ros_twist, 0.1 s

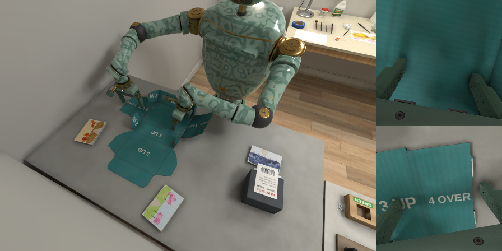R 571 -300 17, -3 6 -100, 27 -96 -7, 109. L 507 -34 17, 6 -26 -96, -98 -22 0, 90. Base. Camera 900 348 707, -47 -38 -80, -63 78 0

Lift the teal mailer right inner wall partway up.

right_twist: {linear: {x: 0.000, y: 0.001, z: -0.006}, angular: {x: 0.00, y: 0.00, z: 0.00}}
right_gripper: {position: 0.109}
left_twist: {linear: {x: 0.000, y: 0.000, z: 0.000}, angular: {x: 0.00, y: 0.00, z: 0.00}}
left_gripper: {position: 0.090}
cmd_vel: {linear: {x: 0.000, y: 0.000}, angular: {z: 0.00}}
